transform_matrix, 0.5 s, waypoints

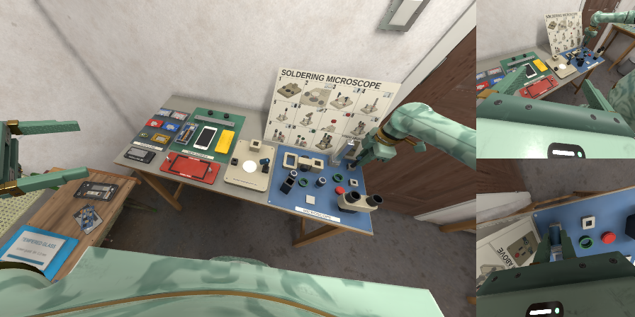R 536 -423 826, 0 1 -100, -98 17 0, 20. L 301 330 1097, 60 -70 -38, -78 -62 -10, 110. Base. Camera 150 8 1329, 56 6 -82, 11 -99 0
right matrix: -0.174 -0.985 0.003 0.536 -0.985 0.174 0.007 -0.423 -0.007 -0.001 -1.000 0.826; gripper: 0.020
left matrix: 0.166 -0.781 0.602 0.301 -0.355 -0.617 -0.702 0.330 0.920 -0.097 -0.380 1.097; gripper: 0.110
base: 0.000 0.000 0.000

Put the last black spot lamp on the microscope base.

right matrix: -0.174 -0.985 0.004 0.530 -0.985 0.174 0.006 -0.413 -0.006 -0.002 -1.000 0.857; gripper: 0.000
left matrix: 0.166 -0.781 0.602 0.301 -0.355 -0.617 -0.702 0.331 0.920 -0.097 -0.380 1.097
